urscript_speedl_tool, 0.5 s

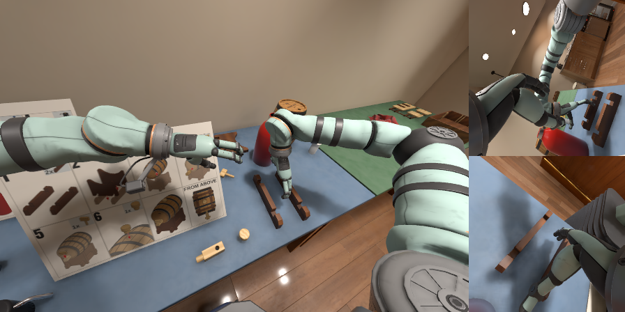R 191 420 350, 1 93 36, 26 35 -90, 81, tips 12 -31 89, 18 110 90, 4 110 91. L 0 244 238, 60 73 33, -80 58 17, 56, tips 13 -5 105, 18 -73 106, 3 -74 105. Base. Head -24 32. Camera 491, 6 69 73, 100 -9 0

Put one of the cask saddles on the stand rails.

speedl(in_tool([-0.088, -0.169, -0.017, 0.22, -0.06, -0.57]), a=5) # right
rq_move(0) # right
set_thumb([0.000, 0.008, 0.007]) # right
set_index([0.000, -0.011, 0.009]) # right
set_middle([0.000, -0.011, 0.009]) # right
speedl(in_tool([0.000, 0.001, 0.000, 0.00, 0.00, 0.00]), a=5) # left
rq_move(76) # left
set_thumb([0.000, 0.000, 0.000]) # left
set_index([0.000, 0.000, 0.000]) # left
set_middle([0.000, 0.000, 0.000]) # left
set_base([0.000, 0.000, 0.000])
set_head([0.00, 0.00])
